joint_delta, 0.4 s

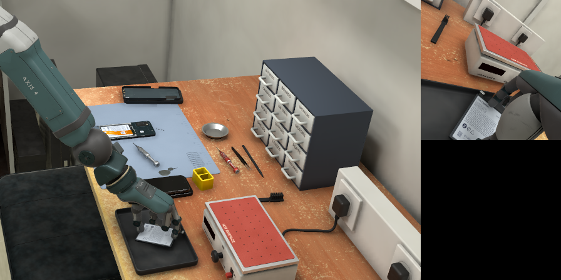R joints -16 35 107 -4 8, 640 187 25, 7 11 -99, 98 16 9, 40, tips 15 9 125, 16 84 126, 6 45 63. Torso joints 485. Camera 1101 -746 910, -31 79 -53, 90 42 10

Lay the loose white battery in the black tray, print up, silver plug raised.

R500511466562500485t501524497i501475496m500500500
